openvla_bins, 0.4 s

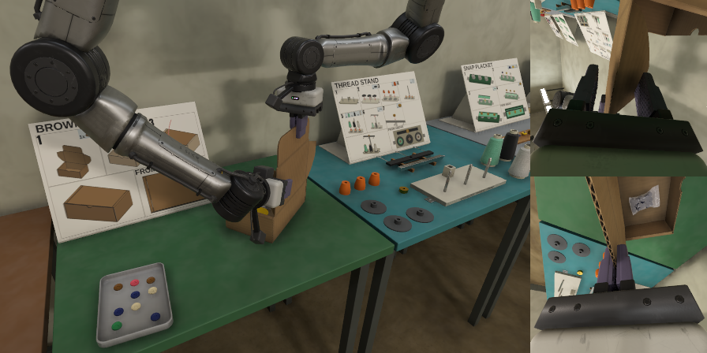R 80 -110 806, 1 88 48, -89 -22 41, 2. L 24 19 772, 43 -10 90, -89 -21 40, 50. Base. Camera 541, 0 -88 -48

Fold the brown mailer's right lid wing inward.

128 128 128 128 128 128 0 135 125 133 128 129 128 137 128 128 128
